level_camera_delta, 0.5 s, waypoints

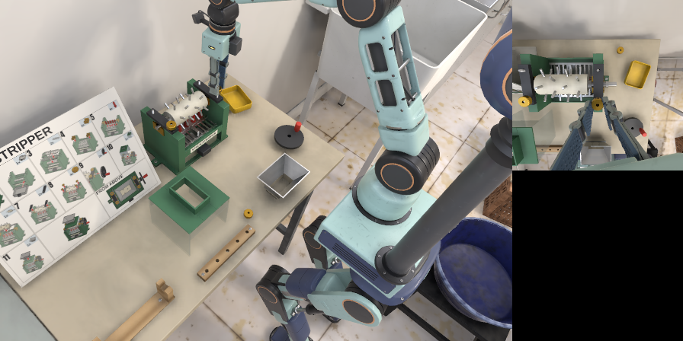R -4 782 871, 0 100 -1, 43 1 90, 23. Base. Camera 1749, 11 80 60, 99 -13 0

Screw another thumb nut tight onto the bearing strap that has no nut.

R502513500500500500477 B500500500
